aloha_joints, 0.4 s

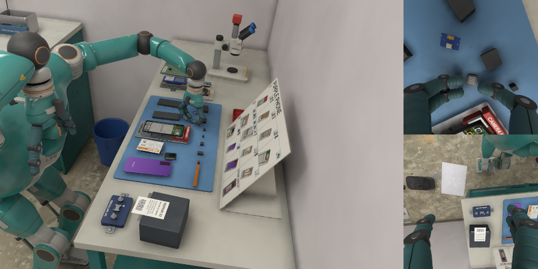R joints 142 95 -61 125 136 -112 -16, 308 -251 275, 0 0 -100, 0 100 0, 126, tips 0 -75 146, 12 74 147, -12 74 147. L joints 98 76 -65 93 -88 91 7, 550 310 12, -2 2 -100, 84 -54 -3, 21, tips 0 19 129, 12 -18 130, -12 -18 131. Torso joints 361. Base. Camera 694 -777 782, -7 79 -60, 98 15 9
[1.719, 1.332, -1.138, 1.627, -1.527, 1.581, 0.126, 0.16, 0.000, 0.019, 0.129, 0.012, -0.018, 0.130, -0.012, -0.018, 0.131, 2.474, 1.655, -1.068, 2.186, 2.381, -1.954, -0.280, 1.00, 0.000, -0.075, 0.146, 0.012, 0.074, 0.147, -0.012, 0.074, 0.147, 0.361, 0.000, 0.000, 0.000]

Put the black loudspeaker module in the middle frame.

[1.712, 1.329, -1.140, 1.626, -1.533, 1.572, 0.126, 0.13, 0.000, 0.015, 0.129, 0.012, -0.014, 0.130, -0.012, -0.014, 0.131, 2.474, 1.655, -1.068, 2.187, 2.381, -1.954, -0.280, 1.00, 0.000, -0.075, 0.146, 0.012, 0.074, 0.147, -0.012, 0.074, 0.147, 0.361, 0.000, 0.000, 0.000]
